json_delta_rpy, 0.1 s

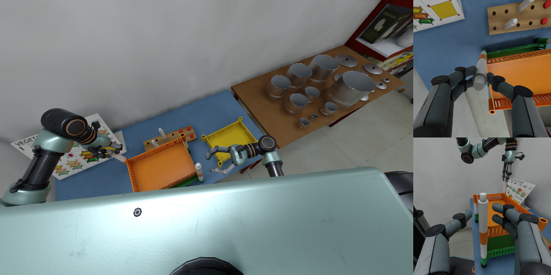R 270 -44 349, -17 98 -13, 98 18 3, 35, tips 0 -27 146, 12 26 147, -12 26 146. L 363 369 343, 1 5 -100, 11 -99 -5, 13, tips 0 14 143, 12 -17 145, -12 -16 145. Base. Camera 111 -9 899, 45 -5 -89, -11 -99 0

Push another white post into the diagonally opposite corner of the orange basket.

{"right": {"position": {"x": 0.7, "y": 0.4, "z": -0.2}}, "left": {"position": {"x": 0.6, "y": 0.1, "z": 5.2}, "grip": 0.00}}
